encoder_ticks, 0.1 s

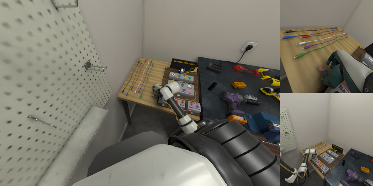R joints -4 26 109 27 -64 23, 443 -314 24, 4 25 -97, 99 -16 0, 10, tips 18 29 106, 18 65 107, 6 43 74, -10 40 66, -21 39 60. Torso joints 422. Base. Head -22 53. Camera 61 -32 666, 55 -22 -81, -37 -93 0
2007,2345,3293,2354,1317,2308,10,18,29,106,18,65,107,6,43,74,-10,40,66,-21,39,60,422,0,0,2048,1799,2655

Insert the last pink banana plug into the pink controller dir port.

2005,2339,3268,2365,1342,2298,10,18,29,106,18,65,107,6,43,74,-10,40,67,-21,39,59,422,0,0,2048,1799,2655
